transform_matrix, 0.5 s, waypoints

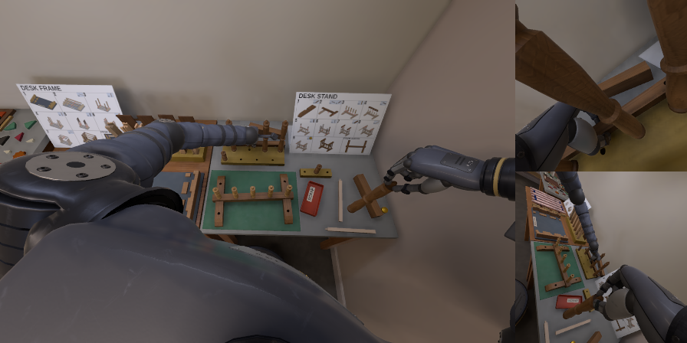R 398 -163 420, 4 9 -100, 36 93 9, 0, tips 15 39 124, 16 60 126, 7 44 67, -10 41 60, -21 40 54. L 606 307 37, 2 1 -100, -90 -44 -3, 19, tips 15 -30 124, 24 -64 125, 6 -64 125, -10 -41 56, -22 -40 52. Base. Head 27 62. Camera 108 30 801, 42 22 -88, 46 -89 0
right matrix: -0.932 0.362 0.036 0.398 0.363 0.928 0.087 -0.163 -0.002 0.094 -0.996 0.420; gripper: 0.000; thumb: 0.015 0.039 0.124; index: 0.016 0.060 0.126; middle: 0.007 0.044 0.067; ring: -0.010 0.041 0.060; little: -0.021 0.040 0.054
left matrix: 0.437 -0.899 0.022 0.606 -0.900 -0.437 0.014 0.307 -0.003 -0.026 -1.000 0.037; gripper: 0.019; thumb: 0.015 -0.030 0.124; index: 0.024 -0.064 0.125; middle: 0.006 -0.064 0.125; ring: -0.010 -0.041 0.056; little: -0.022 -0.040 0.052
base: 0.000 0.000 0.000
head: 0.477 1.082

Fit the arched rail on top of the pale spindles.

right matrix: -0.932 0.362 0.036 0.397 0.363 0.928 0.087 -0.164 -0.002 0.094 -0.996 0.420; thumb: 0.015 0.042 0.124; index: 0.016 0.055 0.124; ring: -0.011 0.042 0.059
left matrix: 0.437 -0.899 0.022 0.615 -0.899 -0.437 0.014 0.310 -0.003 -0.025 -1.000 0.090; gripper: 0.004; thumb: 0.016 -0.042 0.120; index: 0.023 -0.056 0.123; middle: 0.006 -0.056 0.122; ring: -0.010 -0.042 0.056; little: -0.021 -0.041 0.051
